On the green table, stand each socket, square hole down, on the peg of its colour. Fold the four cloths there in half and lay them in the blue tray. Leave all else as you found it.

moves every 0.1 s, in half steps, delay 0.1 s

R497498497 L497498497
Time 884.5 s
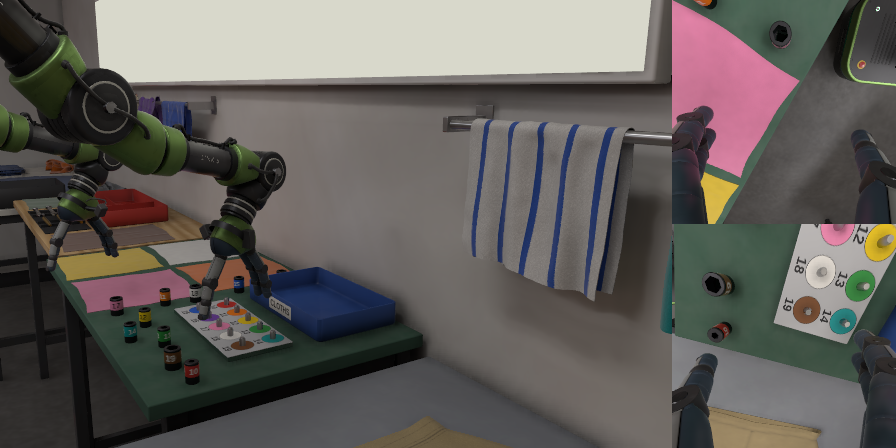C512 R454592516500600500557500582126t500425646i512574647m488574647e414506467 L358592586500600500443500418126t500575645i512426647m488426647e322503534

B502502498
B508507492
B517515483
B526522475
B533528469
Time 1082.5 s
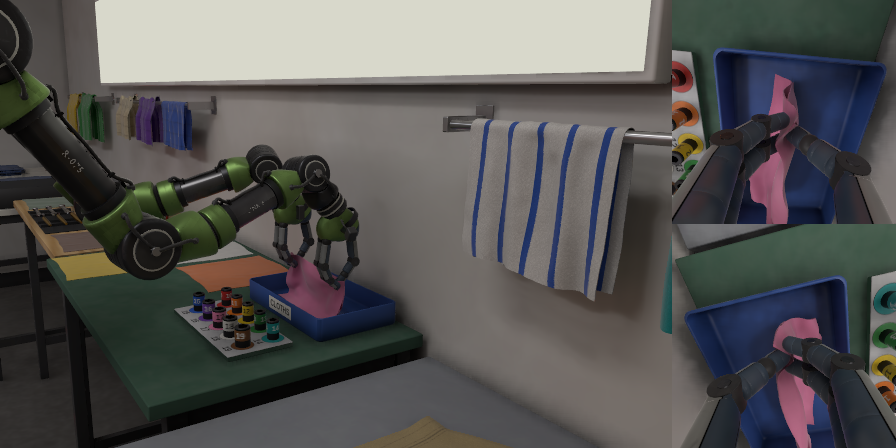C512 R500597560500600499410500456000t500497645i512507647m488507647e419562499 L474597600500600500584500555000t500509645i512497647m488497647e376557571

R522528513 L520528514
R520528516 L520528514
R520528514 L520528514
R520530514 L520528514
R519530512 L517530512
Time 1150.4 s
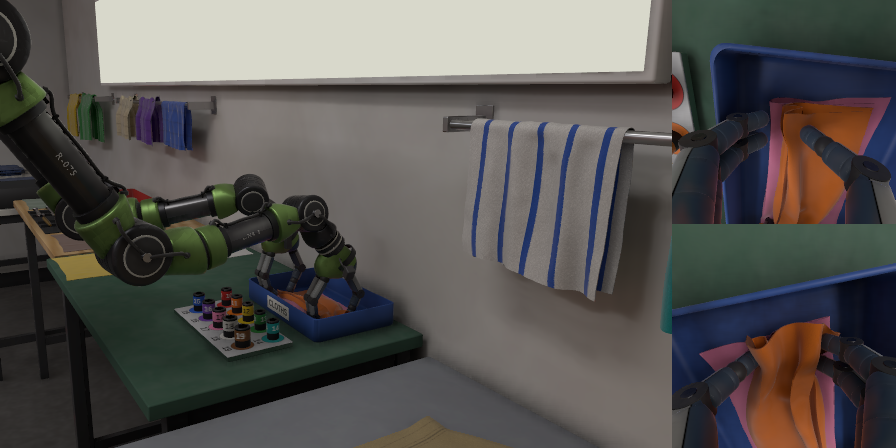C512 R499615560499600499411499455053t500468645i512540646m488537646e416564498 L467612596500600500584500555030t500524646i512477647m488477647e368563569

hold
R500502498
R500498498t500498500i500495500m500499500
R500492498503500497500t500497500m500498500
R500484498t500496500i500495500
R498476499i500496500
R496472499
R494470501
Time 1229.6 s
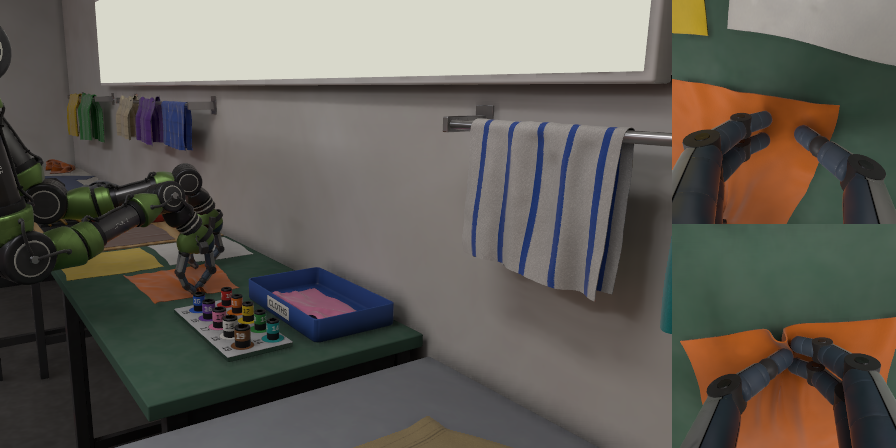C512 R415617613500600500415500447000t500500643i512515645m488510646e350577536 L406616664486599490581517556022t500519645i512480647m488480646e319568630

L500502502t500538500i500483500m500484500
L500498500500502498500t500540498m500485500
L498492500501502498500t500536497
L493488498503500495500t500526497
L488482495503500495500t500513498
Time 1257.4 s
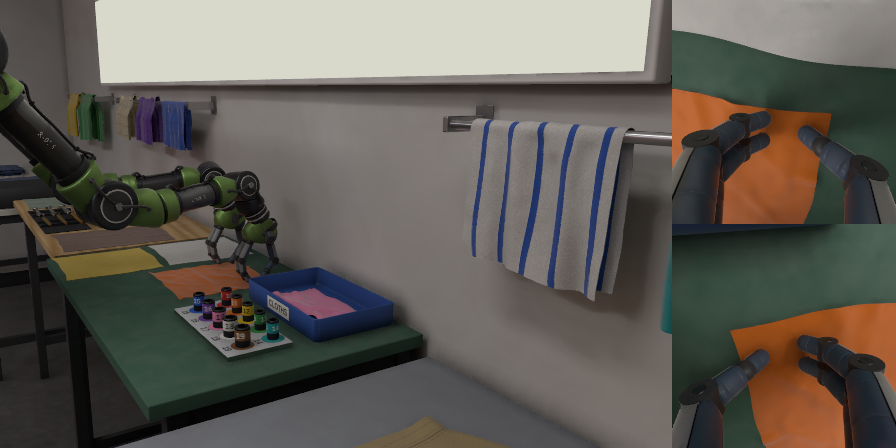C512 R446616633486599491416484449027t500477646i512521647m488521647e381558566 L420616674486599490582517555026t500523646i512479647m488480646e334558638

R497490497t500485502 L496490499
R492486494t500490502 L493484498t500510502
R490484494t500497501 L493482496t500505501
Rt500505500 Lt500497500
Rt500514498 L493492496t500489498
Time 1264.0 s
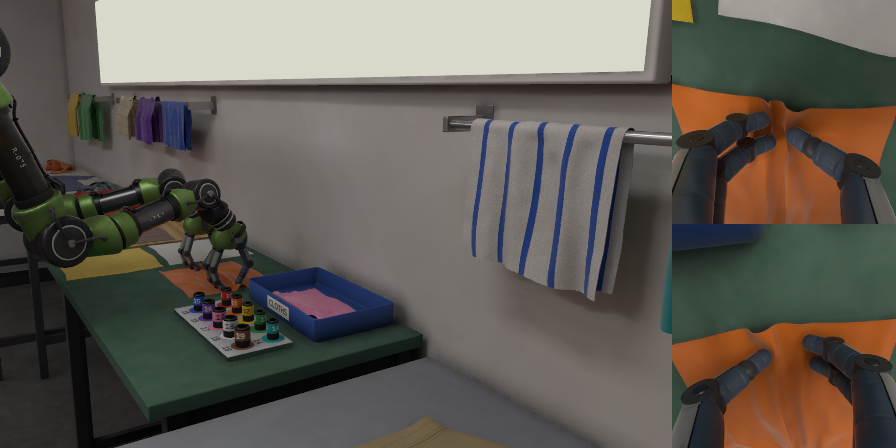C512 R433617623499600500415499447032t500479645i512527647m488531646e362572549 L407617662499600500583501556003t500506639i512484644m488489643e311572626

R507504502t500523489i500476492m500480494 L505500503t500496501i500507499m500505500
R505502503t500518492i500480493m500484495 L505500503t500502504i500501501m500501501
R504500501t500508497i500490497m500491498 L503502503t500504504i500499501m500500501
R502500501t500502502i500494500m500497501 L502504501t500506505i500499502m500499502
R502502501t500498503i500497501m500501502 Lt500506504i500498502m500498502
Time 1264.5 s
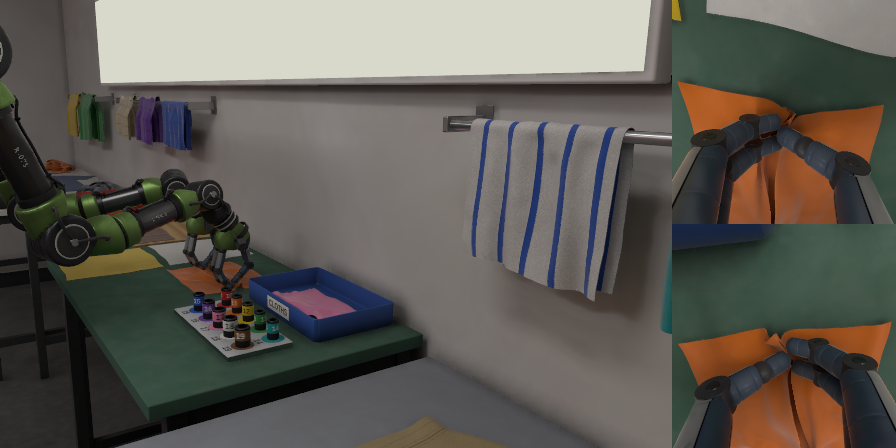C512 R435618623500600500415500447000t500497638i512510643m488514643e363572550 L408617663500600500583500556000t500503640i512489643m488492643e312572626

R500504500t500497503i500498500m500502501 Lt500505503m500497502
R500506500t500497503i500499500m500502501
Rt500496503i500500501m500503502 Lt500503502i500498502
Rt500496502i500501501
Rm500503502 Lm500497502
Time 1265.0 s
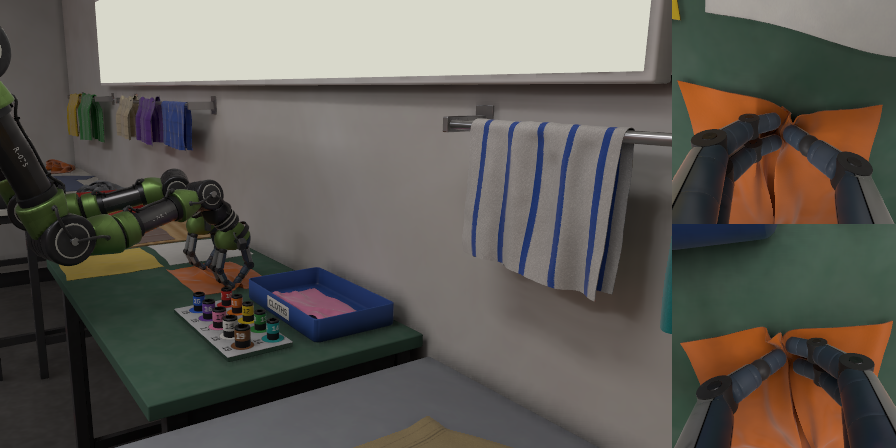C512 R435617624500600500415500447003t500493643i512510645m488515644e363572550 L408617663500600500583500556001t500508644i512488645m488491645e312572627

Rt500498501i500501501 Lt500503501
Rt500498501m500504501
Ri500501501 L498506500
Rt500501500i500499500m500501501 Lt500499500i500500501m500500501
R498506499t500505498i500496499m500498500 Lt500495498i500503500m500503499
R498504499t500509496i500493498m500494499 Lt500491496i500507498m500507497
Ri500493498 L498504500t500491496i500507498
Rt500506497i500493498 Li500507498
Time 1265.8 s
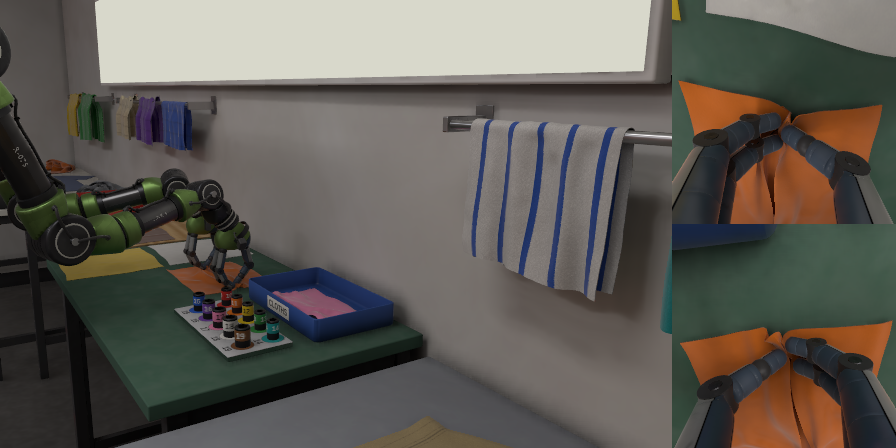C512 R435617624500600500415500447000t500495642i512509645m488515644e363572550 L408617663500600500583500556000t500505643i512489645m488493645e312572627

R500502498m500496499
Rm500496499 L500502500m500506498
Rm500496499
L500500500
Rt500506498
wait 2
R500502498i500492497m500496499
hold
R500498498t500506497 L500498500
R498494500 L500494500
R498486500 L502486500
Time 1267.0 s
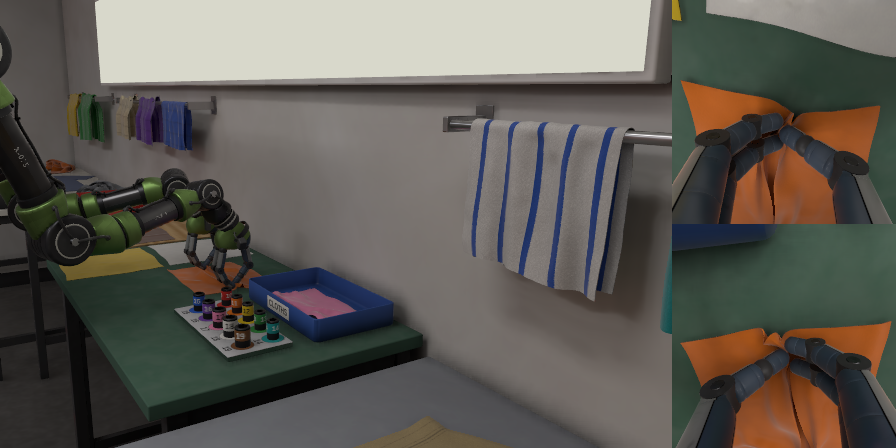C512 R435617624500600500415500447000t500496642i512509645m488512645e363572550 L408617663500600500583500556000t500504643i512490645m488493645e312572627

R499476502 L501476498i500506498
R496468501 L501468498
R496462501 L501462498
R496462501 L501460498
R499460502500502500500 L501460498
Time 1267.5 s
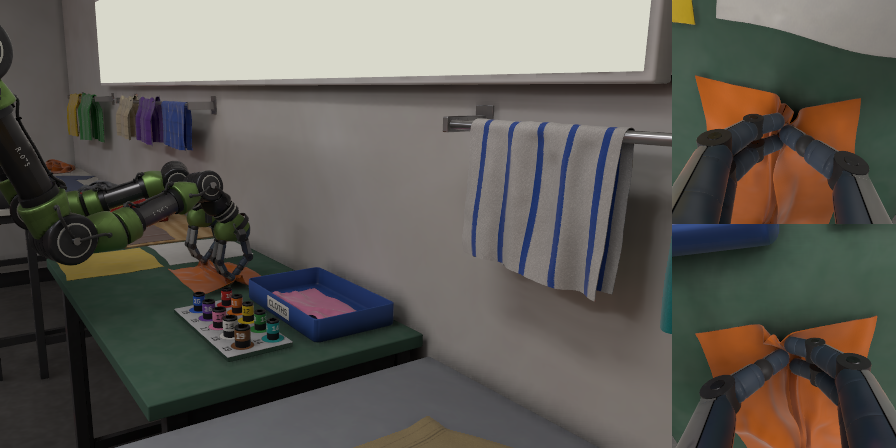C512 R435612624500600500415500447000t500496642i512509645m488512645e364571550 L409612663500600500583500556000t500505643i512492645m488493645e313572627

R498462500 L500462500
R500460500 L500460500
R500460500498502500500 L500460500
R500458500 L500460500
R498460500 L500460500
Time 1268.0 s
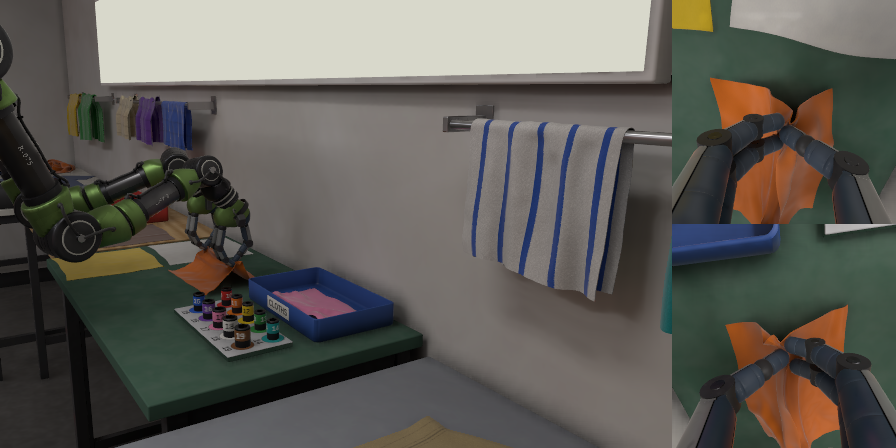C512 R435602625500600500415500448000t500496642i512509645m488512645e365570552 L409602663500600500583500556000t500505643i512492645m488493645e315571627

R498462499500502500500 L500460500
R498460500 L500460500
R498460500 L500462498
R500458500 L500460500
R500460498500502500500 L500460500
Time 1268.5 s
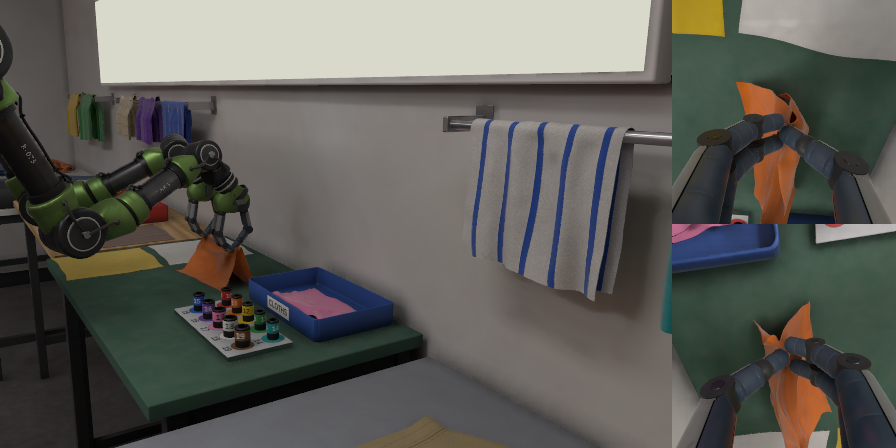C512 R435594625500600500414500449000t500496642i512509645m488512645e367569554 L410594663500600500583500556000t500505643i512492645m488493645e318569628

R500464498 L500464500
R498468500 L500468498
R498474500 L500474498
R498482500 L500482498
hold
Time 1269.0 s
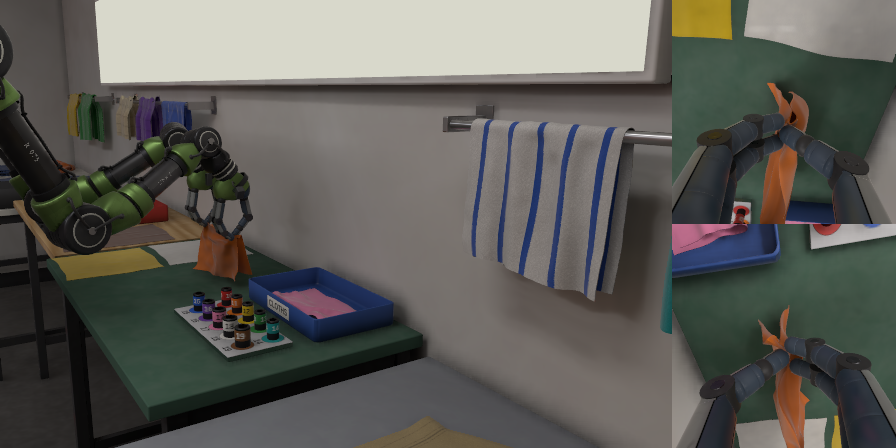C512 R435587625500600500414500450000t500496642i512509645m488512645e369568557 L410587663500600500583500556000t500505643i512492645m488493645e321568629

R498496499 L498496500
hold
hold
hold
hold
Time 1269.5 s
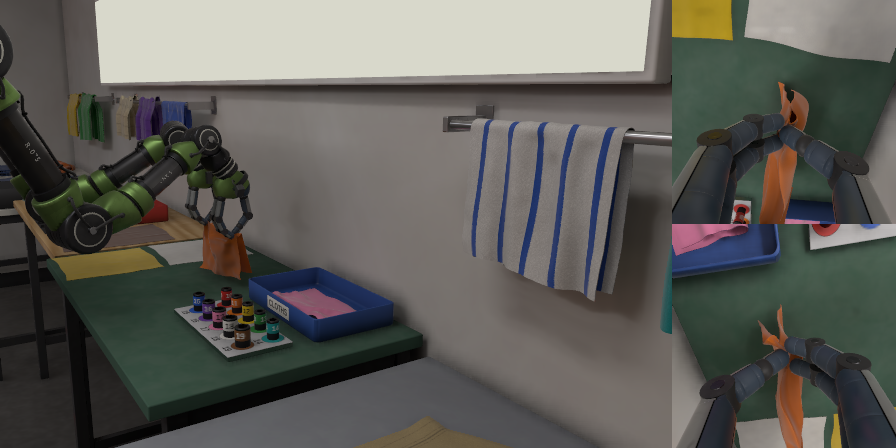C512 R435586625500600500414500450000t500496642i512509645m488512645e369568557 L410586663500600500583500556000t500505643i512492645m488493645e321568629

hold
hold
hold
hold
hold
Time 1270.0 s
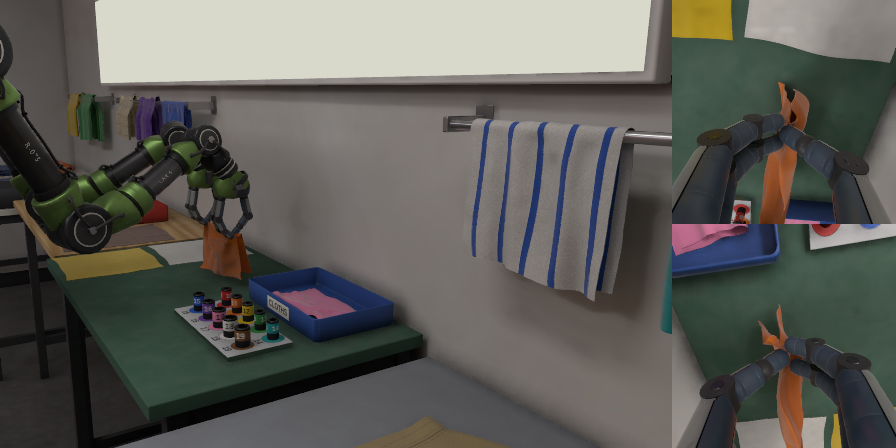C512 R435586625500600500414500450000t500496642i512509645m488512645e369568557 L410586663500600500583500556000t500505643i512492645m488493645e321568629

hold
hold
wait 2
R500494498 L500494498
R504490499 L502488500
R508480500500502500500 L508480498
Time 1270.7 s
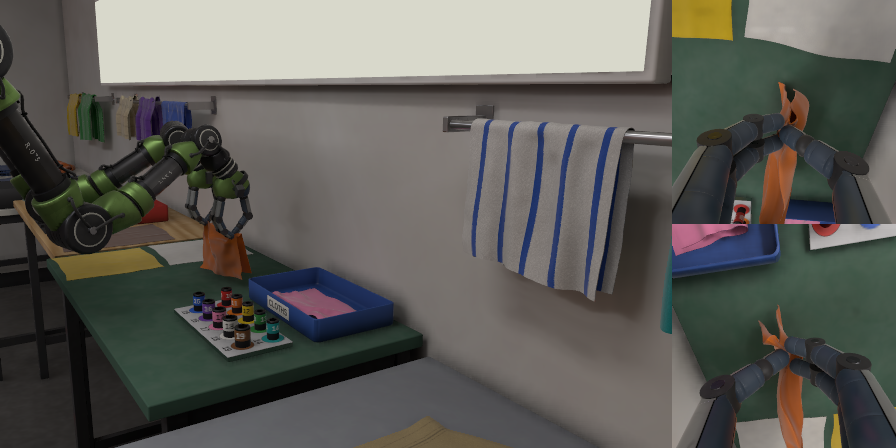C512 R435586625500600500414500450000t500496642i512509645m488512645e369568557 L410586663500600500583500556000t500505643i512492645m488493645e321568629

R513472501 L512472499
R516462500 L516464500
R518458500500502500500 L520458499
R524460498500504500500 L524460498
R530462497 L530462495
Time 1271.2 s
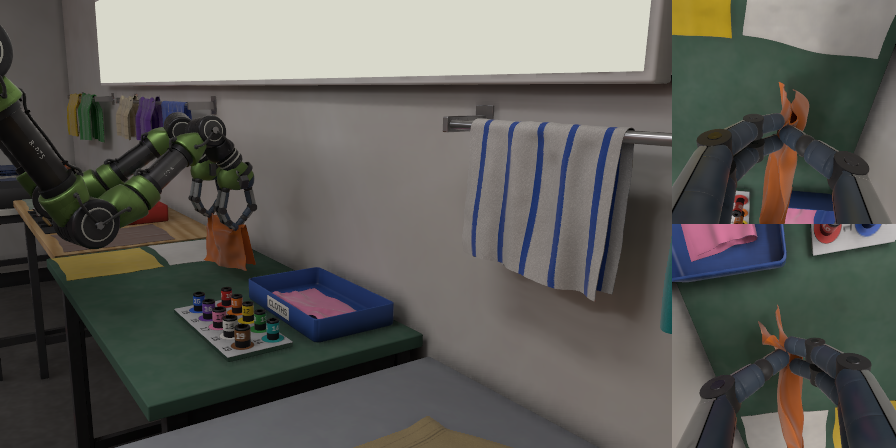C512 R438580625500600500413500451000t500496642i512509645m488512645e372565560 L413580664500600500583500556000t500505643i512492645m488493645e326565631

R535470494500504500500 L535468494
R539474491 L539474493500502500500
R543480490 L541480492
R544484487500502500500 L543484490
R543486490502504500500 L544486487
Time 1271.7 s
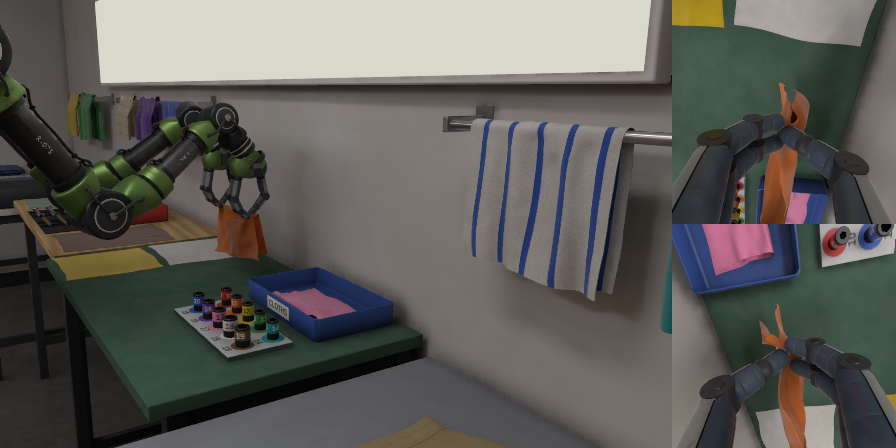C512 R447573624500600500412500453000t500496642i512509645m488512645e379561563 L422573662500600500583500555000t500505643i512492645m488493645e334559632

R545486489501504498500 L544486487
R545488489500504498500 L545486489501502498500
R544488487 L543488490
R538488489500502500500 L538488489
R533488490502502500500 L535490490
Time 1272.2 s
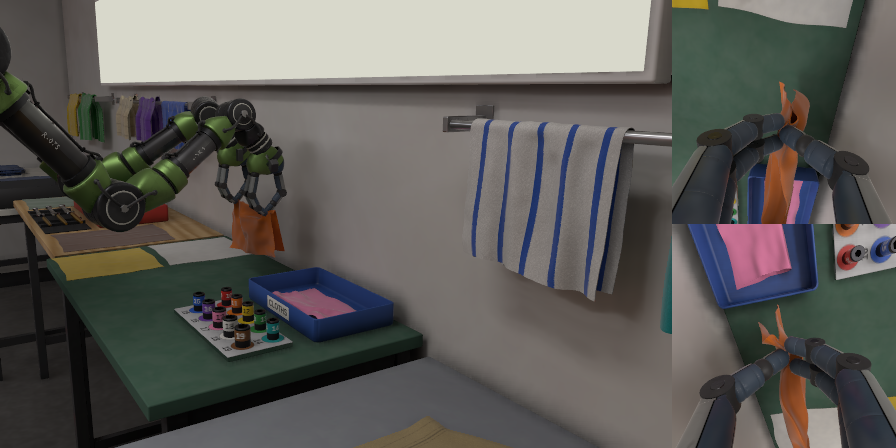C512 R457571622500600500411500455000t500496642i512509645m488512645e385557564 L432571660500600500584500555000t500505643i512492645m488493645e342553631

R525490492 L525492492
R516494496500502498500 L516494496
R506496499 L506496499
hold
R498498499500500500500
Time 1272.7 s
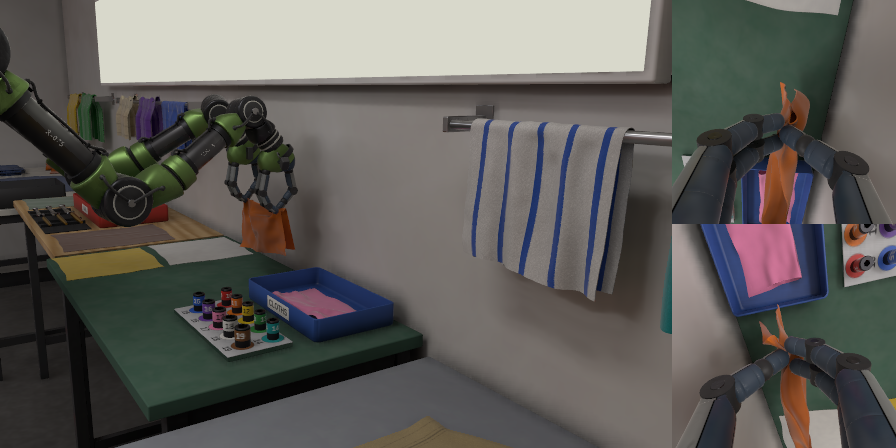C512 R463569620500600500410500456000t500496642i512509645m488512645e388555564 L438569659500600500584500554000t500505643i512492645m488493645e346549631

hold
hold
hold
B500497500
B500489500
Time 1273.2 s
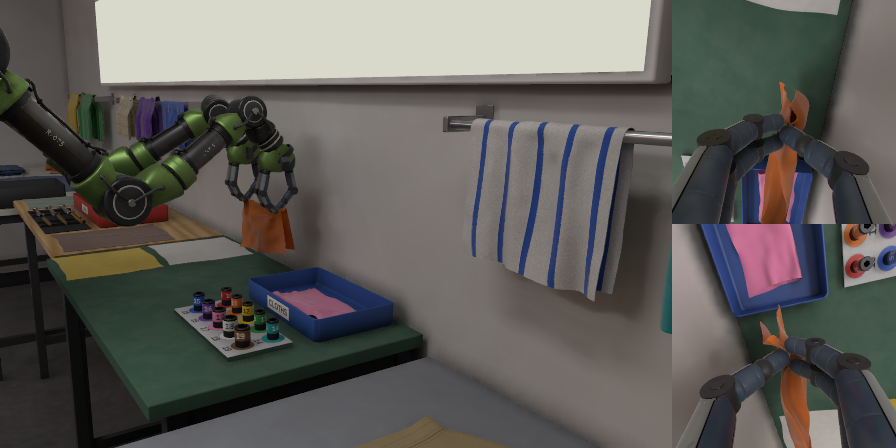C512 R463569620500600500410500456000t500496642i512509645m488512645e388555564 L438569659500600500584499554000t500505643i512492645m488493645e346549631

B500478500
B500467500
B500457499
B500448499
L501498494500500502500 B500442499
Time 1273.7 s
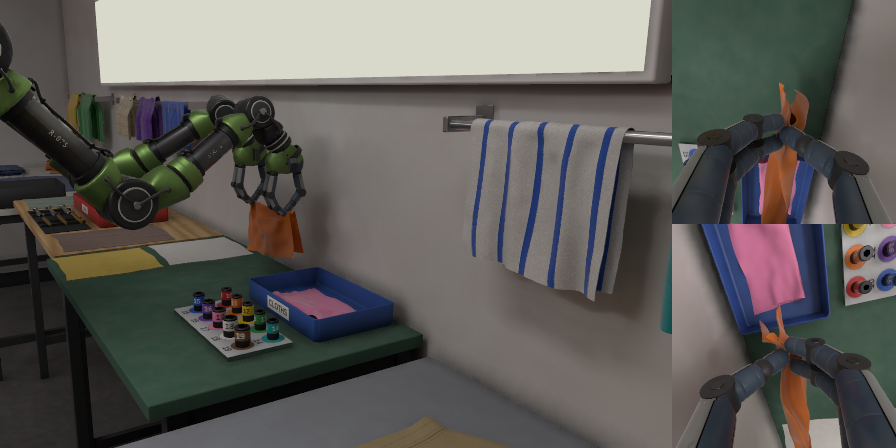C512 R470569609500600500410500456000t500496642i512509645m488512645e396555552 L445569648501600500584499554000t500505643i512492645m488493645e354549620

B500439499
B500439499
B500440499
B499443499
B499449500
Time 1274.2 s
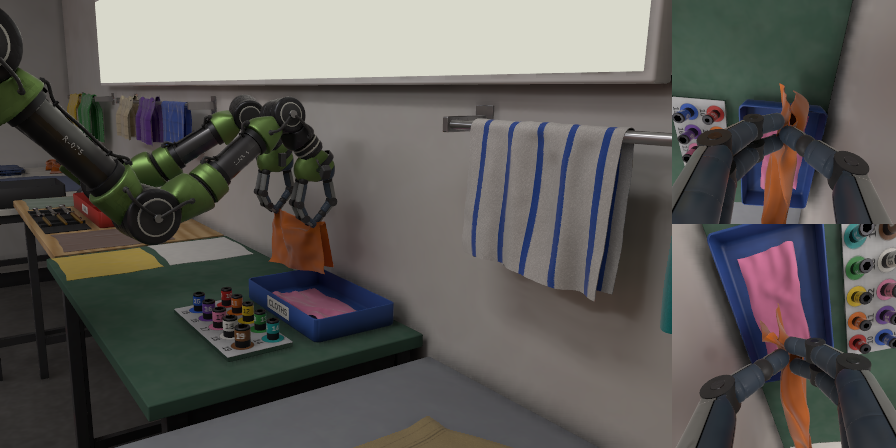C512 R489569581500600500410500457000t500496642i512509645m488512645e414555525 L464569619500600500584500554000t500505643i512492645m488493645e372549592

B500457500
B500467499
B500477499
B500489500
hold
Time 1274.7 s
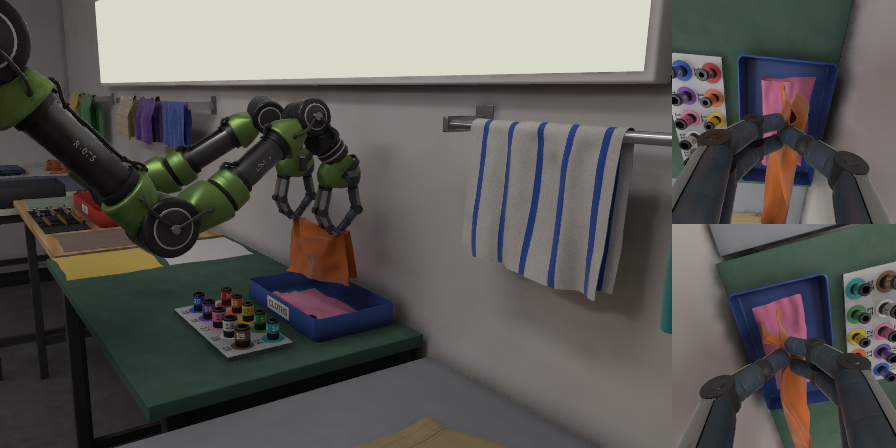C512 R501569562500600500410500457000t500496642i512509645m488512645e425555507 L476569600499600500584500554000t500505643i512492645m488493645e383549574

hold
hold
hold
hold
hold
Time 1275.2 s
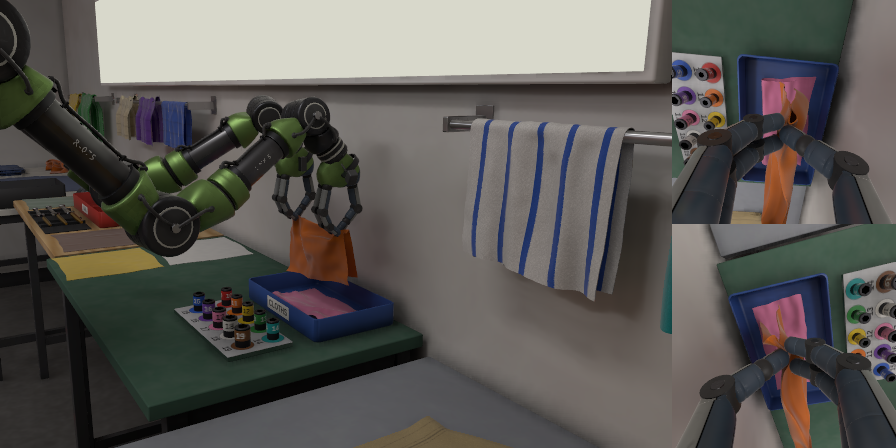C512 R500569563500600500410500457000t500496642i512509645m488512645e425555506 L475569601500600500584500554000t500505643i512492645m488493645e384549574

hold
hold
R499500502 L499500502
R501502504501500498500 L501502504501500498500
R508504506503500495500 L508504506503500495500
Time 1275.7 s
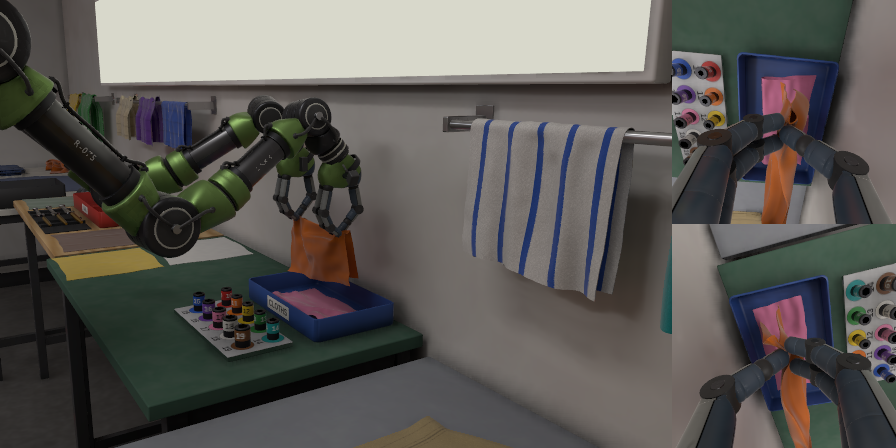C512 R501569562500600500410500457000t500496642i512509645m488512645e426555506 L476569601500600500584500554000t500505643i512492645m488493645e384549574

R513508509502500493500 L511508510502500493500
R516510515504500493500 L515512513504500493500
R518512516504500491500 L518514516506500490500
R519514518504500491500 L519514518506500490500
R519514518503498489500 L519514518506500490500
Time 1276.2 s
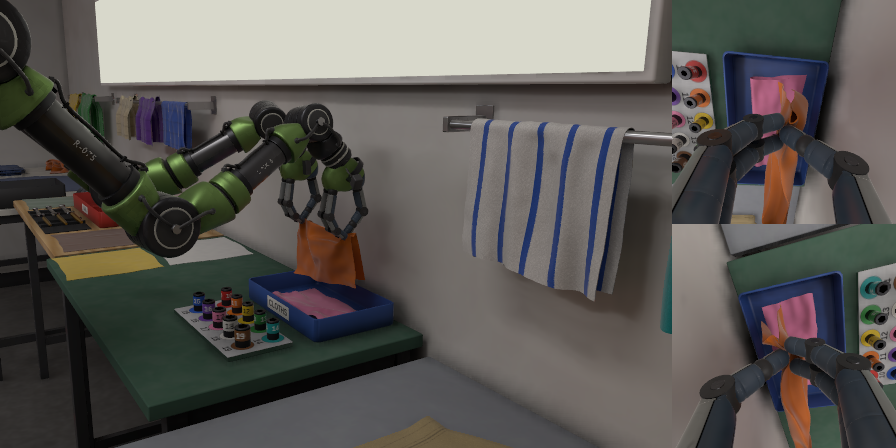C512 R504571564504600502410504457000t500496642i512509645m488512645e425555506 L479571603503600502584496554000t500505643i512492645m488493645e384549574

R521514518505498488500 L519514518506500490500
R521514518506500490500 L521514518506498490500
R521516518506500490500 L519516518506498490500
R519516518506500490500 L518516516506500490500
R516520515504500491500 L515520513506500490500
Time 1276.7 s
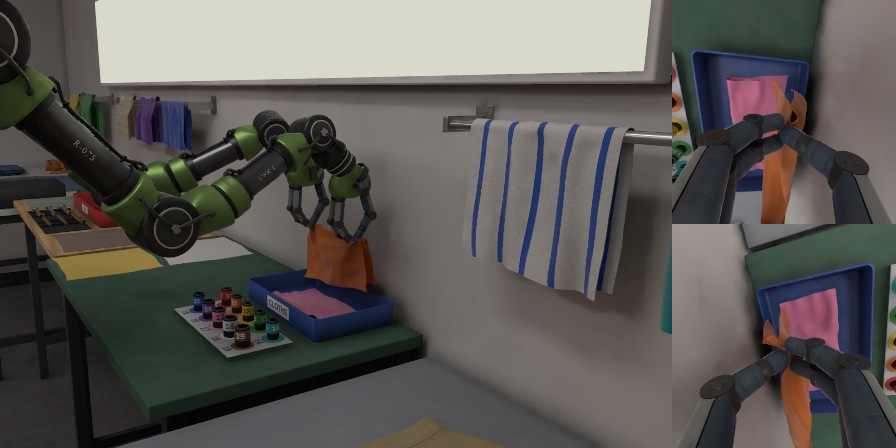C512 R510575569512599506411513457000t500496642i512509645m488512645e425555507 L485575608511599507583487554000t500505643i512492645m488493645e383549575

R511524510504500493500 L511524510504500493500
R503528503 L503528503503500495500
R496530499501500496500 L496532499
R493530496 L491532496
R490530494 L490530494
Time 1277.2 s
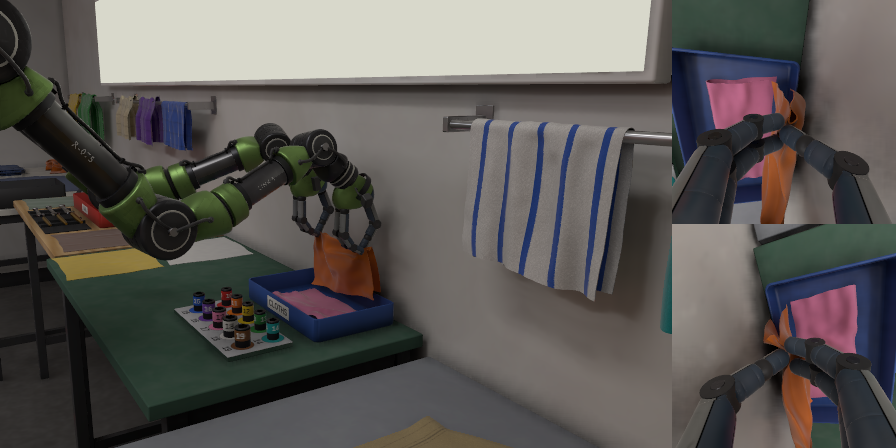C512 R512581571517598508412519457000t500496642i512509645m488512645e424556506 L487581610516598510582481554000t500505643i512492645m488493645e382551575

R488530495500500502500 L488530495
R488530495 L488532493498500500500
R488532493499500502500 L488530493499500502500
R488532493499500502500 L488530493497500503500
R488530493499500502500 L488530493
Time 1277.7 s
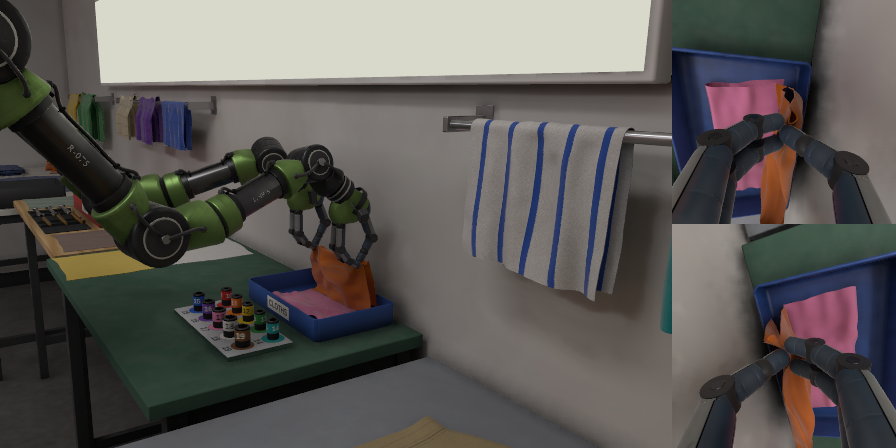C512 R510588570516598508412518457000t500496642i512509645m488512645e421559504 L485588609516598510582482554000t500505643i512492645m488493645e379554574

R488528493499500504500 L486530493497500503500
R486528491497500505500 L486528491499500504500
R485528489497500505500 L486526491497500505500
R483528490497500505500 L486528491497500505500
R483528490499500504500 L484528492497500505500
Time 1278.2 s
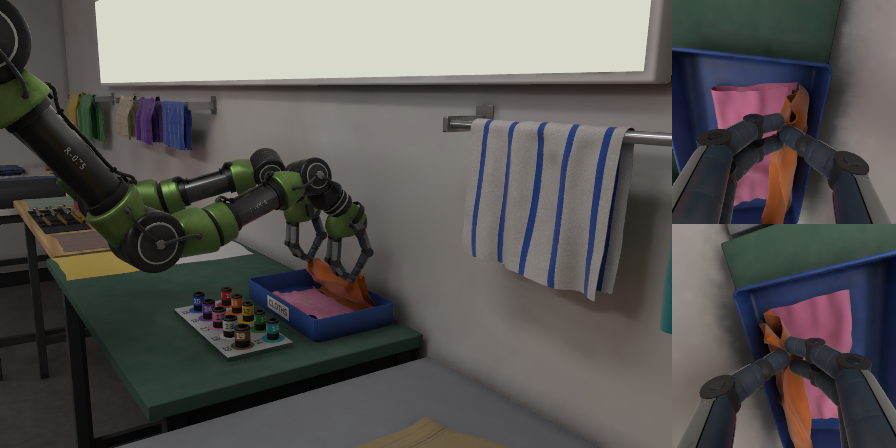C512 R508596568513599506411514457000t500496642i512509645m488512645e420560502 L482596607512599508583485554000t500505643i512492645m488493645e377555573

R483526490499500504500 L481528490497500505500
R483526490497500505500 L481526488497500505500
R481526488497500505500 L481524488497500505500
R479524489497500505500 L481524488497500505500
R479524489497500505500 L481524488497500505500
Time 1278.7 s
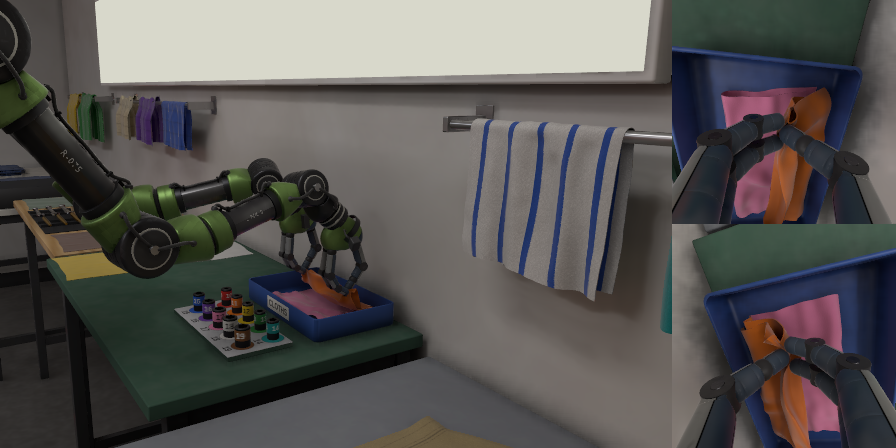C512 R504602566510599505411511457000t500496642i512509645m488512645e417562501 L479602605509599506583490554000t500505643i512492645m488493645e375557572

R481522488498500507500 L478524487497500505500
R478524487498500507500 L478522487495500505500
R478522485498500507500 L476520487495500505500
R476520485497500505500 L476518485495500505500
R476516485497500505500 L476518485497500505500
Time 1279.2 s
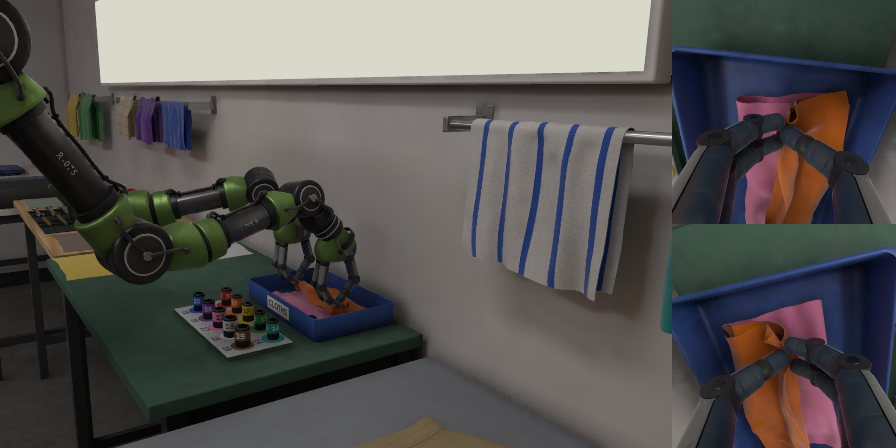C512 R499608563504600502410505456000t500496642i512509645m488512645e415564499 L475608602504600502584495554000t500505643i512492645m488493645e373559572

R476516485497500505500 L478516485497500505500
R478514487497500505500 L480514486497500505500
R485508489 L483510490
R490504494499500502500 L488506495499500502500
R493502496 L493502498
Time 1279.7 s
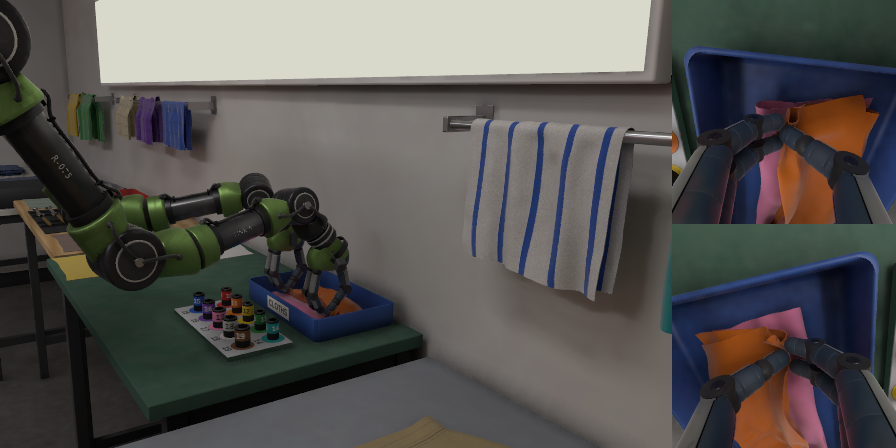C512 R495612560501600500410501456000t500496642i512509645m488512645e413566497 L470611599501600500584499554000t500505643i512492645m488493645e370561570

hold
hold
hold
R500496502 L500496500
R505494503 L502494501502500500500
R510488506501500498500 L510488506501500498500
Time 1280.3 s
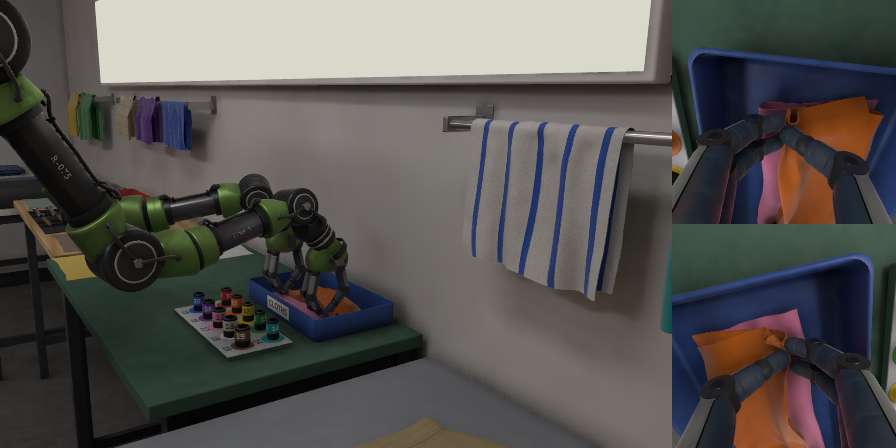C512 R494612560500600500410500456000t500496642i512509645m488512645e412566496 L469612598500600500584500554000t500505643i512492645m488493645e370561570

R514484509503500495500 L514484509503500495500
R520478514503500495500 L520478514503500495500
R524476515502500493500 L522476515505500495500
R524472515502498493500 L524472515505500495500
R522472515502498493500 L522472513504500493500
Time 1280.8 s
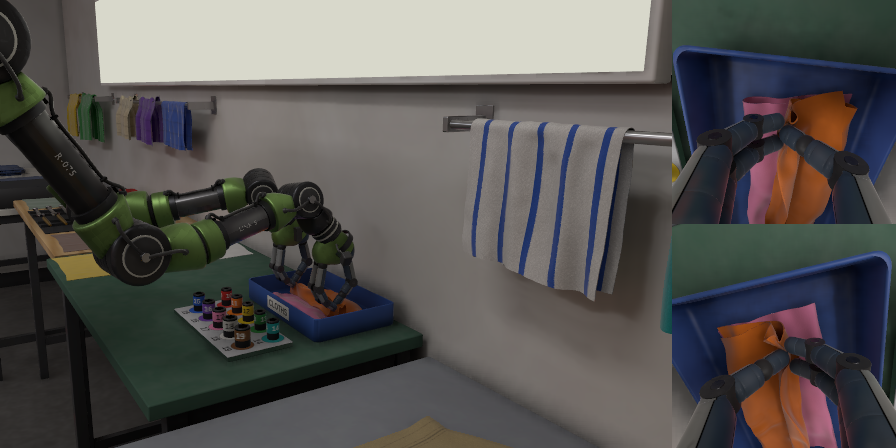C512 R499608562504600501410504456000t500496642i512509645m488512645e415564498 L474608601503600502584496554000t500505643i512492645m488493645e372560571

R522468515504500493500 L522468513504500493500
R520468514504500493500 L520468514504500493500
R520468514 L520468514503500495500
R520468514502500493500 L520468514503500495500
R520466514502500493500 L520466514502500493500
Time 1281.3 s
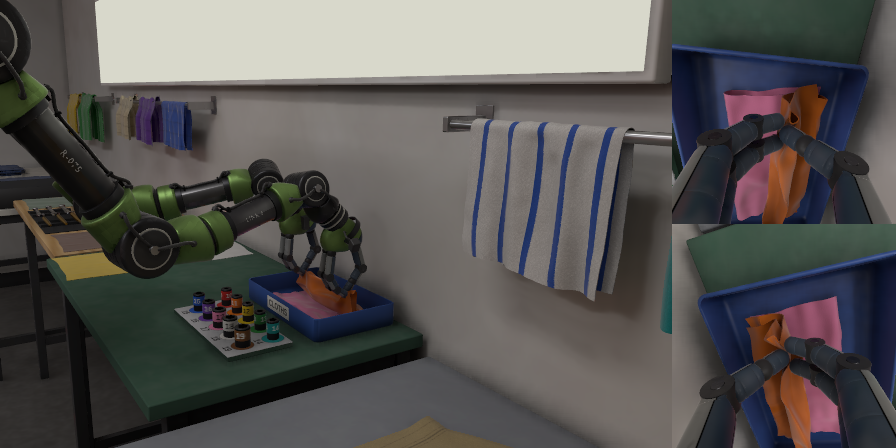C512 R504602566508600504411509456000t500496642i512509645m488512644e418562501 L479602604508600505584491554000t500505643i512492645m488493645e376557572

R517468512502500493500 L517466512504500493500
R517464510503500495500 L515466511
R515464511503500495500 L515464511503500495500
R513464509503500495500 L515462511503500495500
R513462509503500495500 L513462509503500495500
